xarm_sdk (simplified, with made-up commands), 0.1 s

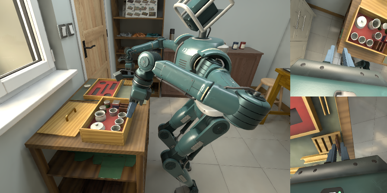R 453 -413 61, 0 0 -100, -10 -100 0, 14. L 387 378 232, 34 0 -94, -1 -100 -1, 26. Base. Camera 338 880 578, -1 -87 -49, -100 1 1
right.set_servo_cartesian([453.1, -413.3, 60.7, -179.9, 0.0, -5.6])
right.set_gripper_position(106)
left.set_servo_cartesian([386.8, 377.6, 231.8, -179.6, -20.0, -0.5])
left.set_gripper_position(204)
base.move(0.0, 0.0, 0.0)

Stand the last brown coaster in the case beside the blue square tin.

right.set_servo_cartesian([452.7, -413.4, 58.8, -179.9, 0.0, -5.7])
left.set_servo_cartesian([386.8, 377.7, 231.7, -179.6, -20.0, -0.5])
base.move(-0.1, 0.0, 0.0)
